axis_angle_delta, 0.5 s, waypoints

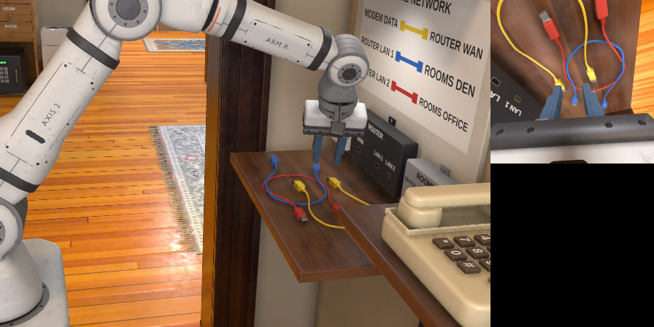R 674 52 952, 12 35 -93, -94 34 0, 30. Camera 154 -910 1370, 32 87 -38, 94 -32 5

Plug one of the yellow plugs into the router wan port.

position: 5.4 3.9 -2.8; rotation: 0.33 -0.07 0.94 16.2
